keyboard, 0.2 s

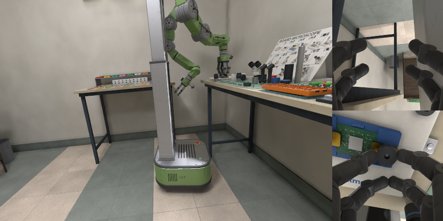R 468 70 1312, 1 100 0, 33 0 -94, 21, tips 18 -19 147, 18 18 146, -18 7 143, -18 -6 143. L 88 210 1411, -66 74 14, -20 0 -98, 49, tips 18 33 147, 18 -33 146, -18 -33 146, -18 33 146. Base. Camera 943, -2 26 97, 100 8 0

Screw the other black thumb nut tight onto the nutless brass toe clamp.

R> a1 f1 w7 e26 x15 thumb 0 -1 0 index 0 5 2 middle 0 3 1 ring 0 -3 1
